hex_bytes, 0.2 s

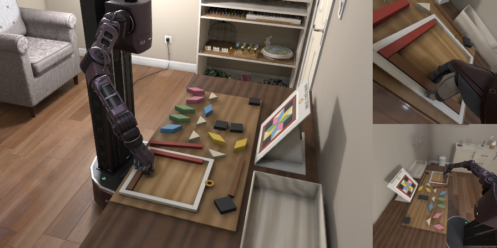R -133 790 927, -25 97 6, 93 26 -27, 25, tips 13 19 105, 20 56 105, 6 57 106, -8 35 51, -18 34 46. Base. Camera 824, 2 54 84, 100 -3 0

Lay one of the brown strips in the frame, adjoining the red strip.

800800800800800800AAE8008008007FE8107FD800800800800800800800800800800800800
